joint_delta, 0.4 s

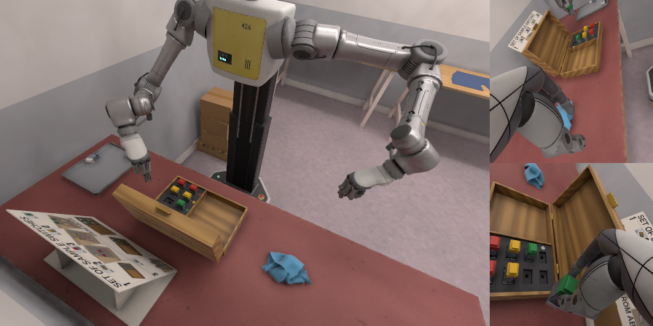R joints 24 27 -31 112 44 -78 -13, 578 -109 197, 4 -3 -100, 49 87 -1, 14, tips 15 29 134, 16 72 136, 7 47 79, -11 44 70. L joints -46 87 24 107 125 -53 -73, 336 588 262, 0 -1 -100, -56 83 -1, 21, tips 14 -25 134, 17 -76 136, 7 -47 80, -11 -44 71. Torso joints 916. Base. Camera 931 428 847, -65 -26 -71, -46 88 10

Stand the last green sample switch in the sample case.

R569471426351685526223497t500503500i500497500m500500500r500500501 L498500503501500499500500t500500500i500500500m500500500r500500500 B500500500
